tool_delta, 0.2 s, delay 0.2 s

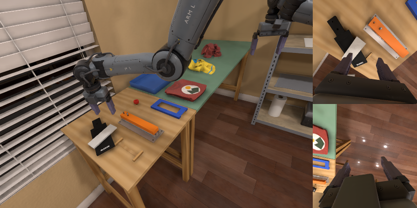R 472 278 711, 0 100 0, 97 0 -24, 94. L -293 411 555, 5 100 4, 99 -4 -16, 72. Base. Camera 575, -7 58 81, 99 12 0

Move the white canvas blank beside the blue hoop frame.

R500500500 L473449463496500553500 B500500500
